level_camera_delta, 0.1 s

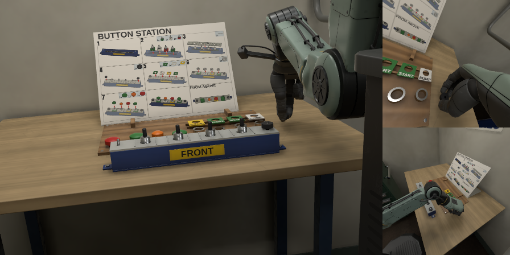R 222 295 1046, 1 100 0, 33 -1 94, 17, tips 20 37 148, 31 72 150, 8 73 150, -13 49 72. Base. Camera 331, -2 29 96, 100 7 0

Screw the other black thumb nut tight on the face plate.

R454492479500483501485t501514496i499494498m500493497r500501498 B500500500
